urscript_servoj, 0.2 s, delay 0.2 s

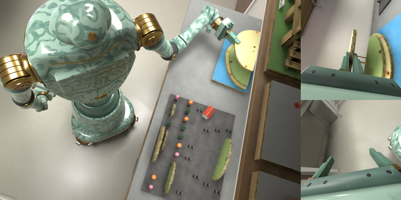R joints -2 19 -95 26 -84 51 24, -215 -259 490, -81 25 -53, 53 71 -47, 110. L joints 7 25 108 86 126 -117 -121, 174 712 988, 98 22 1, 1 1 -100, 11. Torso joints 303. Base. Camera 558 -64 1945, -27 24 -93, 42 90 11
servoj([-0.0350, 0.3359, -1.6602, 0.4557, -1.4737, 0.8889, 0.4188]) # right
rq_move(0) # right
servoj([0.1198, 0.4391, 1.8839, 1.5032, 2.1951, -2.0431, -2.1038]) # left
rq_move(229) # left
set_torso([0.303])
set_base([0.000, 0.000, 0.0000])

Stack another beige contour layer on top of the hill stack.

servoj([-0.0342, 0.3419, -1.6624, 0.4680, -1.4767, 0.8845, 0.4281]) # right
servoj([0.1949, 0.5144, 1.8572, 1.3986, 2.0838, -2.0304, -2.1630]) # left
rq_move(234) # left
set_base([0.000, 0.000, -0.0003])
